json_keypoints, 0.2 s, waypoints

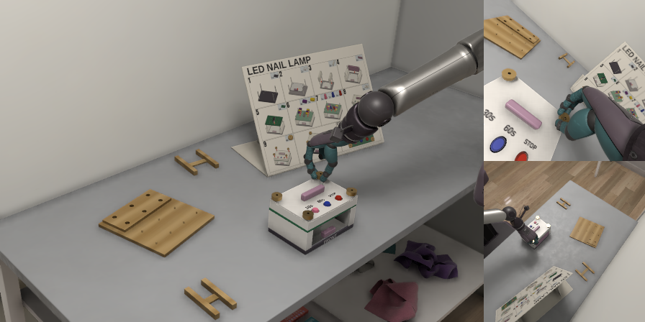R 547 85 105, 0 0 -100, 100 8 0, 12, tips 18 35 124, 24 57 124, 6 66 125, -10 42 56, -22 41 51. Base. Camera -275 1162 891, 62 -61 -49, -69 -73 3
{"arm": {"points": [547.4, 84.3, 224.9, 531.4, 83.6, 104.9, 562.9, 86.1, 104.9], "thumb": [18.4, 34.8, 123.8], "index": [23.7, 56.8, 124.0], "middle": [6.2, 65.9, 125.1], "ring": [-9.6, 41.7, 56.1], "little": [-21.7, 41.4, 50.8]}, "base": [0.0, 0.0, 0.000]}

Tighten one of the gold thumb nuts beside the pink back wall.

{"arm": {"points": [548.2, 82.7, 227.7, 538.3, 82.5, 107.7, 558.3, 83.9, 107.7], "thumb": [13.8, 37.3, 122.3], "index": [23.6, 56.7, 123.5], "middle": [6.1, 63.4, 124.1], "ring": [-9.7, 41.6, 56.5], "little": [-21.4, 41.1, 51.2]}, "base": [0.1, -0.1, 0.000]}
